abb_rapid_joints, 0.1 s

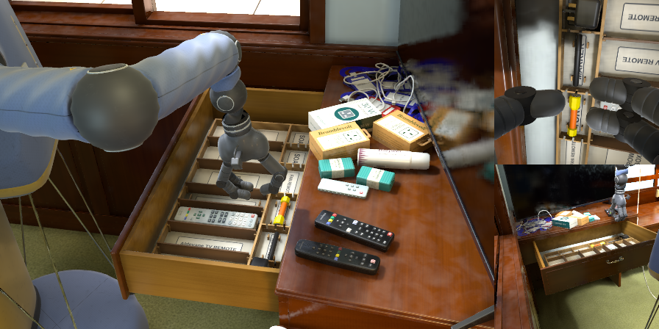R joints 116 47 -120 126 -72 -2 4, 655 -267 877, 16 -5 -99, -94 30 -17, 19, tips 0 -22 159, 15 20 160, -15 20 160. Torso joints 595. Base. Camera 589 -1397 1823, 4 79 -61, 99 -9 -7
MoveAbsJ [116.3,46.9,-120.3,126.4,-71.9,-1.8,4.0], vmax, fine, tool0;
g_MoveTo 19.2;
Set_thumb [0.0,-21.7,158.6];
Set_index [15.2,20.1,159.6];
Set_middle [-15.2,19.9,159.9];
Set_torso [594.8];
Set_base [0.0,0.0,0.0];

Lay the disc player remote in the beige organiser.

g_MoveTo 33.8;
Set_thumb [0.0,-33.7,166.6];
Set_index [15.2,32.1,167.6];
Set_middle [-15.2,32.9,168.0];
Set_base [0.1,0.0,0.0];
